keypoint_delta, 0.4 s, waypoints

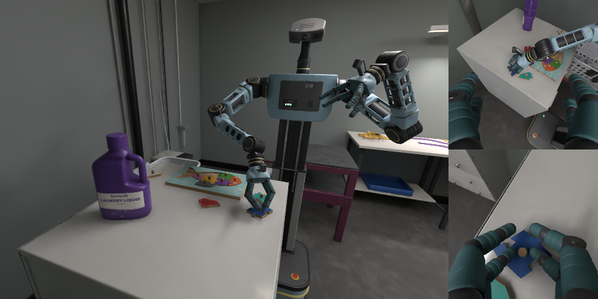R 139 421 638, 8 78 -62, -99 0 -13, 16, tips 19 -17 131, 19 16 131, -19 17 131, -19 -17 131. L 385 82 728, -76 64 -12, -23 -10 97, 112, tips 19 66 131, 19 -66 131, -19 -66 131, -19 66 131. Base. Camera 464, 1 33 95, 100 -2 0

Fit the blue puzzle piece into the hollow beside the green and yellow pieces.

R501503500483499498514499502t500508500i500491500m500492500r500506500 L500500500 B500500500
